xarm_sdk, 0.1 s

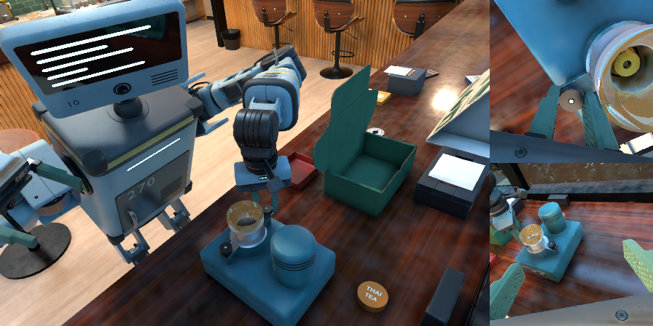R 344 -283 322, 77 48 -42, 51 -86 -7, 110. L 494 51 133, 1 0 -100, -71 -71 0, 26. Base. Camera 846 -325 650, -58 55 -60, 74 66 -12
right.set_servo_cartesian([344.2, -283.3, 321.9, -171.2, -64.7, 22.6])
right.set_gripper_position(850)
left.set_servo_cartesian([494.0, 51.1, 133.3, -179.8, -0.4, -45.0])
left.set_gripper_position(200)
base.move(0.0, 0.0, 0.0)

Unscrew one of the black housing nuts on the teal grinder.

right.set_servo_cartesian([344.1, -282.9, 322.1, -171.2, -64.7, 22.6])
left.set_servo_cartesian([493.3, 51.6, 134.1, -179.8, -0.4, -44.9])
left.set_gripper_position(154)
base.move(-0.1, 0.2, 0.0)
